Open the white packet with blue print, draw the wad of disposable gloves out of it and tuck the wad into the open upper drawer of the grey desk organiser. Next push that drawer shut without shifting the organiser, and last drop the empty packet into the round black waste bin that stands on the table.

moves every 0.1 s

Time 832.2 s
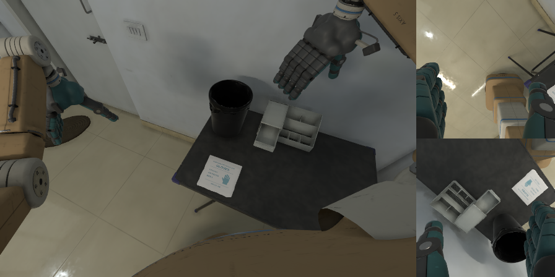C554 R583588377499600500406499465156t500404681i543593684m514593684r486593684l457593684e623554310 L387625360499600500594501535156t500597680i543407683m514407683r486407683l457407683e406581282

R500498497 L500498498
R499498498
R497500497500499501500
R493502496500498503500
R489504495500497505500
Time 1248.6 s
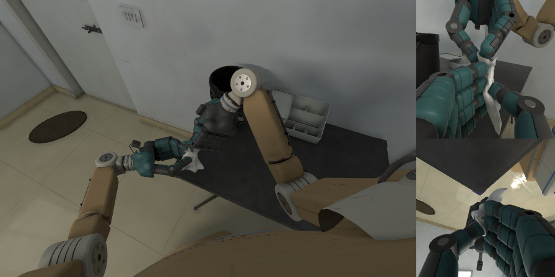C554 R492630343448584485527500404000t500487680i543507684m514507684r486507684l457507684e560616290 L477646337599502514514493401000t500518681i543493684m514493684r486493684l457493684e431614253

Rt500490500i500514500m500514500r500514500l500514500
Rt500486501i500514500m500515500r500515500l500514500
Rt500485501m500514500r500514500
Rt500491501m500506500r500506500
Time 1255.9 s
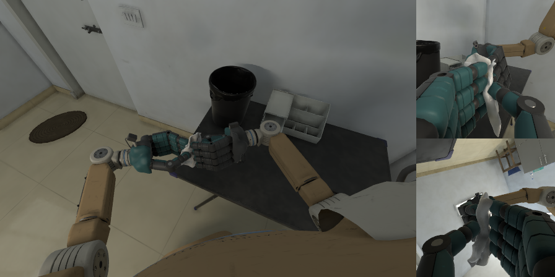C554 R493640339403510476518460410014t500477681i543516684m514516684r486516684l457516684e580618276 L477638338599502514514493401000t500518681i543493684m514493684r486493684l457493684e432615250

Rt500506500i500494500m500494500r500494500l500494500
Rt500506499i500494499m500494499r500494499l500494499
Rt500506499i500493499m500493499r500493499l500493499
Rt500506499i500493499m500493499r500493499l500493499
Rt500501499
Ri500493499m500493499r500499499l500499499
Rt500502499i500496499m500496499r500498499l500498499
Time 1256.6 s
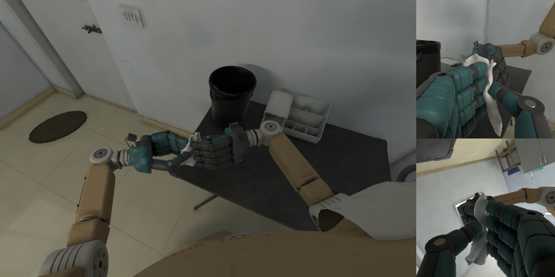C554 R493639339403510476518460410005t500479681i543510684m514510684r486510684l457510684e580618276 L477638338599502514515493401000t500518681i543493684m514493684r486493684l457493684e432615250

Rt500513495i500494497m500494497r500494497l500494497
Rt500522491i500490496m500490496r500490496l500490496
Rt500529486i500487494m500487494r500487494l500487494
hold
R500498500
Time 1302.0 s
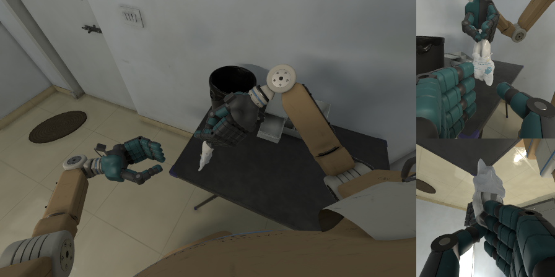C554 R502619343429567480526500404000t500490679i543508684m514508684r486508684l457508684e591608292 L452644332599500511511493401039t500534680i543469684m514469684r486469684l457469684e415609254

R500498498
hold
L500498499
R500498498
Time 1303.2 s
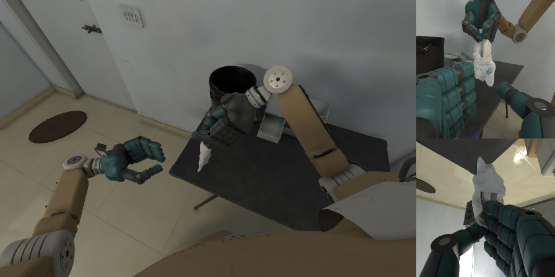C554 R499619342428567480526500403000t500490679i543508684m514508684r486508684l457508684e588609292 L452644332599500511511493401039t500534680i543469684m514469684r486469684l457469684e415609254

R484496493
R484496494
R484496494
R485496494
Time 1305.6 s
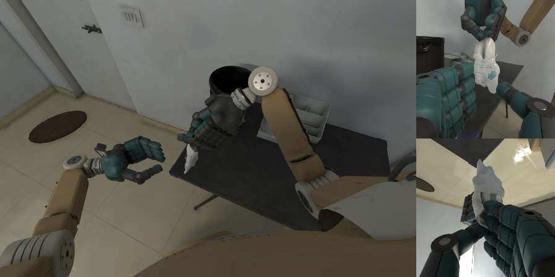C554 R489618339429567480526500404000t500490679i543508684m514508684r486508684l457508684e574614291 L452644332599500511511493401039t500534680i543469684m514469684r486469684l457469684e415609255

hold
hold
hold
hold
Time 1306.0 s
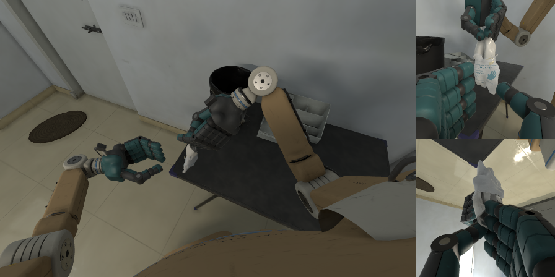C554 R489618339429567480526500404000t500490679i543508684m514508684r486508684l457508684e574614291 L452644332599500511511493401039t500534680i543469684m514469684r486469684l457469684e415609255

hold
hold
hold
hold
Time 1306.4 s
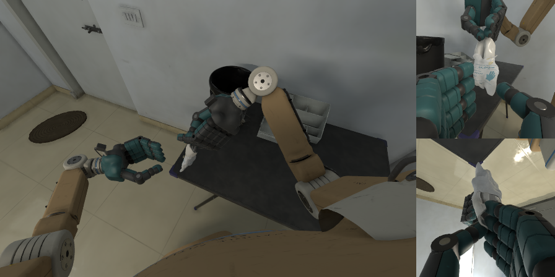C554 R489618339429567480526500404000t500490679i543508684m514508684r486508684l457508684e574614291 L452644332599500511511493401039t500534680i543469684m514469684r486469684l457469684e415609255

hold
hold
hold
hold
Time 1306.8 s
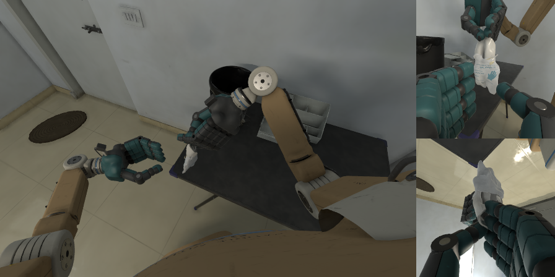C554 R489618339429567480526500404000t500490679i543508684m514508684r486508684l457508684e574614291 L452644332599500511511493401039t500534680i543469684m514469684r486469684l457469684e415609255

hold
hold
hold
hold
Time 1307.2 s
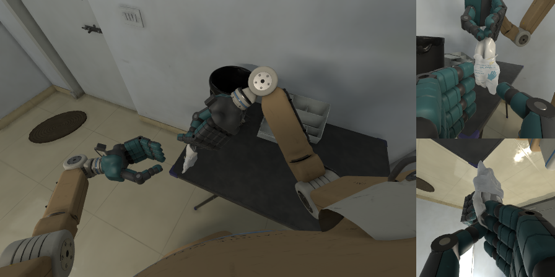C554 R489618339429567480526500404000t500490679i543508684m514508684r486508684l457508684e574614291 L452644332599500511511493401039t500534680i543469684m514469684r486469684l457469684e415609255

hold
hold
hold
hold
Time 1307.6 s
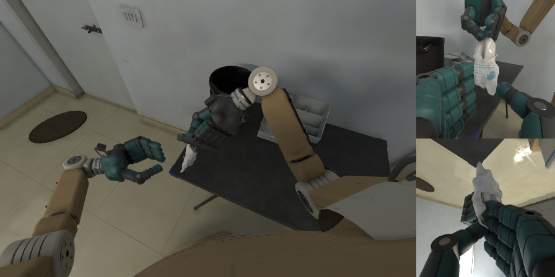C554 R489618339429567480526500404000t500490679i543508684m514508684r486508684l457508684e574614291 L452644332599500511511493401039t500534680i543469684m514469684r486469684l457469684e415609255

hold
hold
hold
hold
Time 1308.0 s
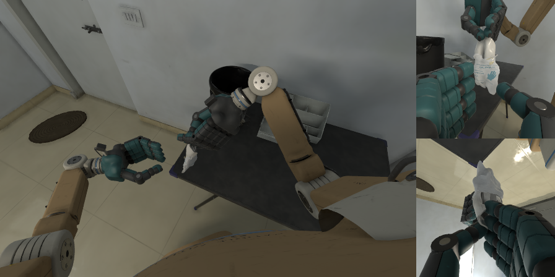C554 R489618339429567480526500404000t500490679i543508684m514508684r486508684l457508684e574614291 L452644332599500511511493401039t500534680i543469684m514469684r486469684l457469684e415609255

hold
hold
hold
hold
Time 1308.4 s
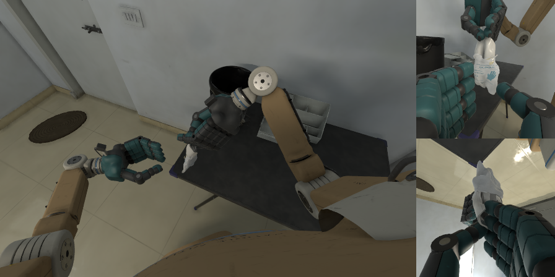C554 R489618339429567480526500404000t500490679i543508684m514508684r486508684l457508684e574614291 L452644332599500511511493401039t500534680i543469684m514469684r486469684l457469684e415609255

hold
hold
hold
hold
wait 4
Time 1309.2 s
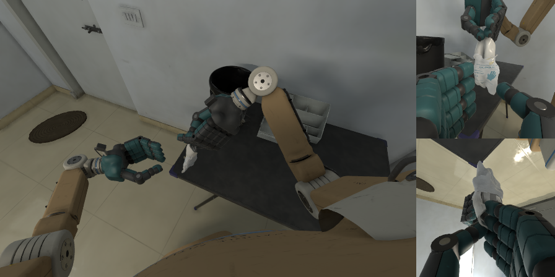C554 R489618339429567480526500404000t500490679i543508684m514508684r486508684l457508684e574614291 L452644332599500511511493401039t500534680i543469684m514469684r486469684l457469684e415609255

hold
hold
hold
hold
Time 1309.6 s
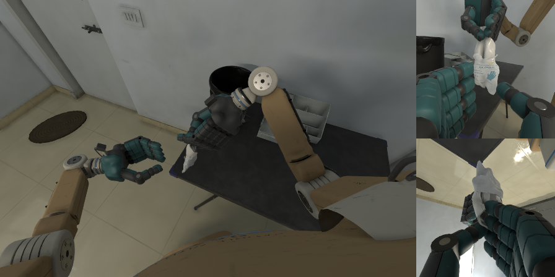C554 R489618339429567480526500404000t500490679i543508684m514508684r486508684l457508684e574614291 L452644332599500511511493401039t500534680i543469684m514469684r486469684l457469684e415609255

hold
hold
hold
hold
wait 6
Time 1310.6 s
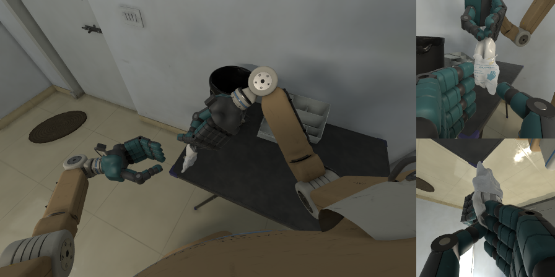C554 R489618339429567480526500404000t500490679i543508684m514508684r486508684l457508684e574614291 L452644332599500511511493401039t500534680i543469684m514469684r486469684l457469684e415609255

hold
hold
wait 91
L501500498500499499500
L508508493501494498500
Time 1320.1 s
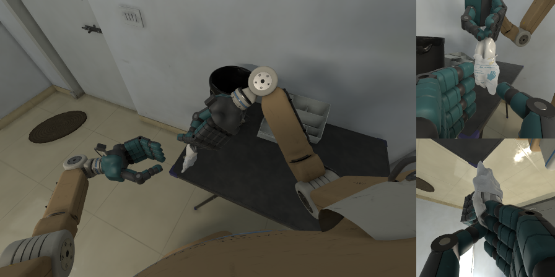C554 R489618339429567480526500404000t500490679i543508684m514508684r486508684l457508684e574614291 L452644332599500511511493401039t500534680i543469684m514469684r486469684l457469684e415609254

L516516487502489497500
L520520484503487496500
L520520485503487496500
R500499499500501500500 L517518488502488496500
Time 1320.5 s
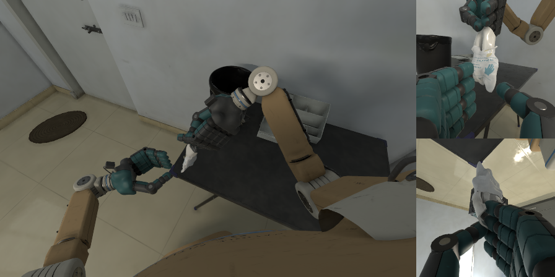C554 R489618339429567480526500404000t500490679i543508684m514508684r486508684l457508684e574614291 L459651328597495526526495403039t500534680i543469684m514469684r486469684l457469684e423618240

R500499500 L515515491502490496500t500497500i500503500m500503500r500503500l500503500
L513511494502492498500t500496499i500502500m500502500r500502500l500502500
L513506496501494499500t500498500i500502500m500502500r500502500l500502500
L512502499500497499500t500496499i500502500m500502500r500502500l500502500
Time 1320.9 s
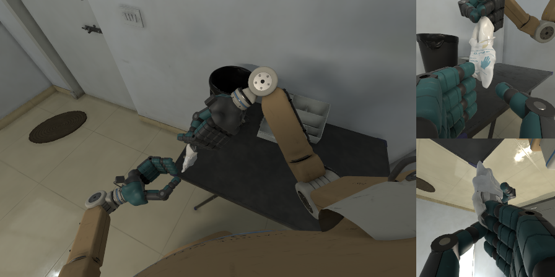C554 R489618339428567481526500403000t500490679i543508684m514508684r486508684l457508684e574614291 L466658325591490540539497408035t500532680i543471683m514471683r486471683l457471683e430621233

L512500501500498499500t500491498i500504499m500504499r500504499l500504499
L511499502t500500501i500501500m500501500r500501500l500501500
L510498503t500502501
L510497504
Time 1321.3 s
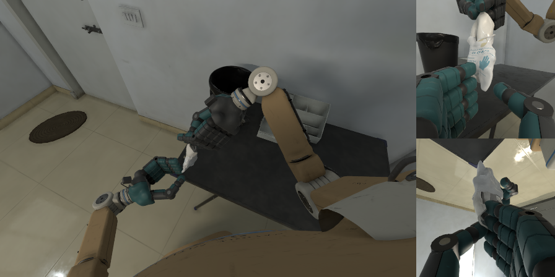C554 R489618339428567481526500403000t500490679i543508684m514508684r486508684l457508684e574614291 L471658326590489541541496409031t500529680i543473683m514473683r486473683l457473683e434621233

L509497503
L505498501t500501500i500499500m500499500r500499500l500499500
hold
hold
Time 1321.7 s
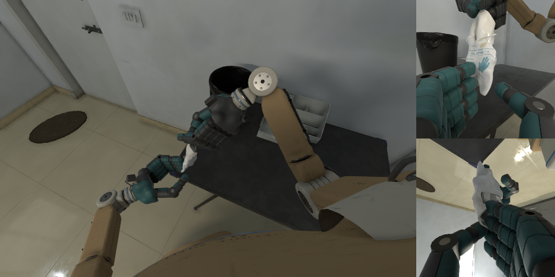C554 R489618339428567481526500403000t500490679i543508684m514508684r486508684l457508684e574614291 L473658327591489541541496409033t500531680i543472683m514472683r486472683l457472683e435621233

hold
hold
hold
hold
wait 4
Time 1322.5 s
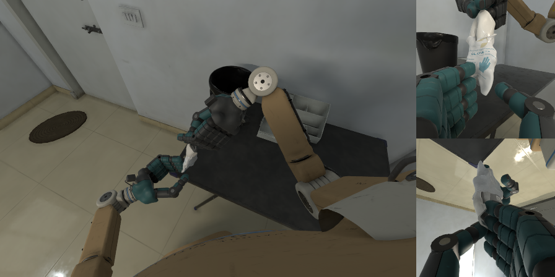C554 R489618339428567481526500403000t500490679i543508684m514508684r486508684l457508684e574614291 L473658327591489541541496409033t500531680i543472683m514472683r486472683l457472683e435621233

hold
hold
hold
hold
hold
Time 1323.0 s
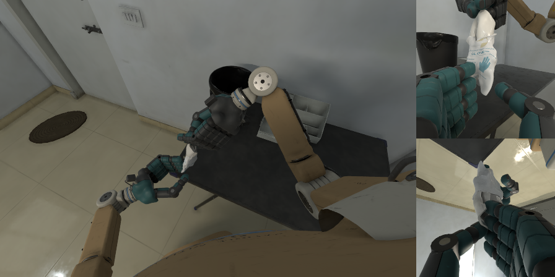C554 R489618339428567481526500403000t500490679i543508684m514508684r486508684l457508684e574614291 L473658327591489541541496409033t500531680i543472683m514472683r486472683l457472683e435621233

hold
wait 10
L500498499t500495500i500505500m500505500r500505500l500505500
L501497499
Lt500495500
